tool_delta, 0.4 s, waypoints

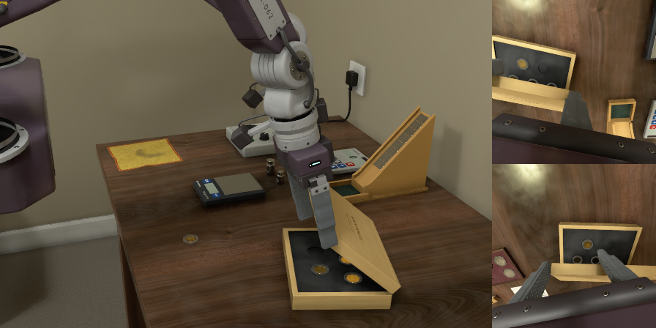R 112 464 781, 23 97 0, -27 6 96, 86. L 124 462 958, 22 98 1, 0 -1 100, 0. Camera 599, 0 42 91, 100 -1 0

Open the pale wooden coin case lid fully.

R453481481500497502499 L480517486500497498501
